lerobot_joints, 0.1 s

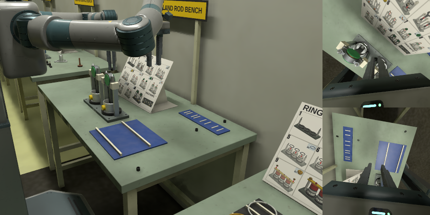R joints 92 65 -72 117 100 -107 -36, 499 -377 327, 1 0 -100, -100 0 -1, 36. L joints 85 19 -81 117 89 -98 148, 480 10 226, 0 -1 -100, 78 -63 1, 12. Torso joints 802. Base. Camera -129 -1360 604, 52 77 -38, 83 -56 1
{"right_j1.pos": 91.6, "right_j2.pos": 65.1, "right_j3.pos": -71.6, "right_j4.pos": 117.5, "right_j5.pos": 99.6, "right_j6.pos": -106.8, "right_j7.pos": -36.2, "right_grip.pos": 28, "left_j1.pos": 85.3, "left_j2.pos": 19.1, "left_j3.pos": -81.5, "left_j4.pos": 117.0, "left_j5.pos": 88.6, "left_j6.pos": -97.8, "left_j7.pos": 148.3, "left_grip.pos": 10, "t1.pos": 802.3, "forward.pos": 0.0, "left.pos": 0.0, "turn_left.pos": 0.0}

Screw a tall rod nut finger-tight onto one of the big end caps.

{"right_j1.pos": 91.3, "right_j2.pos": 65.1, "right_j3.pos": -71.4, "right_j4.pos": 117.5, "right_j5.pos": 99.5, "right_j6.pos": -106.8, "right_j7.pos": -36.2, "right_grip.pos": 28, "left_j1.pos": 90.7, "left_j2.pos": 22.5, "left_j3.pos": -79.5, "left_j4.pos": 124.5, "left_j5.pos": 96.6, "left_j6.pos": -98.2, "left_j7.pos": 147.5, "left_grip.pos": 0, "t1.pos": 803.2, "forward.pos": 0.1, "left.pos": -0.1, "turn_left.pos": 0.0}
